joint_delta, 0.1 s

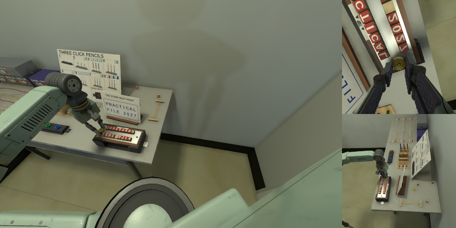R joints -73 95 82 109 82 96 109, 671 146 863, 0 0 -100, -56 83 0, 23. Torso joints 611. Base. Camera 228 -32 1338, 61 -27 -75, -41 -91 0

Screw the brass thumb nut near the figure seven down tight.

R501496497501503504594477 B500500500
